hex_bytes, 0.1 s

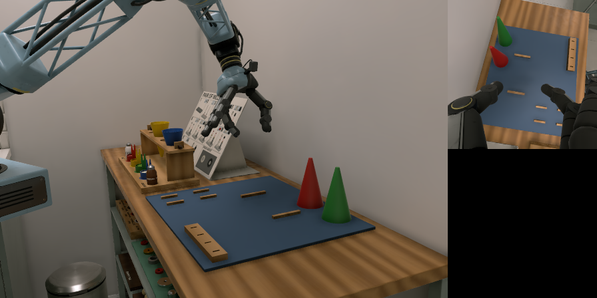R 65 194 1125, 24 87 -42, -86 -1 -51, 77, tips 0 -51 176, 30 124 157, 0 49 178, -30 123 159. Base. Camera 411, -1 22 98, 100 4 0

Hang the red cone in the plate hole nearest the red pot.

8B07818AA8778F776C7D9800800800800800800800800800800800800800800800
